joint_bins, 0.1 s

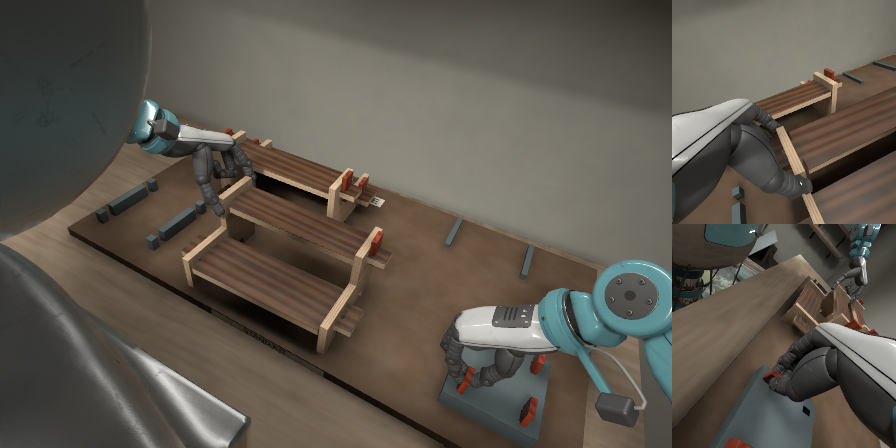R joints 66 70 -60 112 109 -71 -54, 403 -258 76, 0 -1 -100, 1 100 -1, 3, tips 15 37 124, 21 55 125, 4 55 126. L joints 114 63 -115 125 59 -41 88, 487 169 123, 0 -47 -88, -100 0 1, 46, tips 16 -4 125, 16 -84 125, 7 -45 62. Torso joints 295. Camera 67 -211 547, 69 32 -65, 48 -87 8

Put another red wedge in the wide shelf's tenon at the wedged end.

128 128 128 128 128 128 128 0 128 128 128 128 128 128 128 128 128 128 128 128 128 128 128 128 82 128 128 128 128 128 128 128 128 128 128
